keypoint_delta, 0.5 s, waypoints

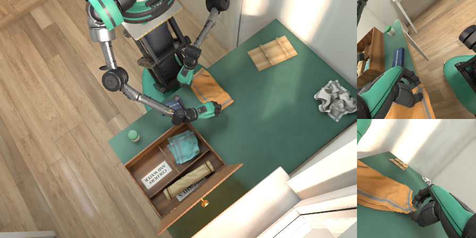R 9 1373 531, 40 91 14, 84 -42 34, 17, tips 15 31 124, 24 63 125, 6 62 125, -10 40 66, -21 39 59. L -119 1374 708, 19 97 18, 67 -26 70, 16, tips 15 -31 124, 24 -62 125, 6 -63 125, -10 -40 66, -22 -39 60. Base. Camera 2203, -11 93 34, 99 12 0

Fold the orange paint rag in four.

R481460500494502499502498501t500500500i500500500m500500500r500500500l501500500 L498459504496503497492501487t500500500i500500500m500499500r500500499l501500500 B500500500
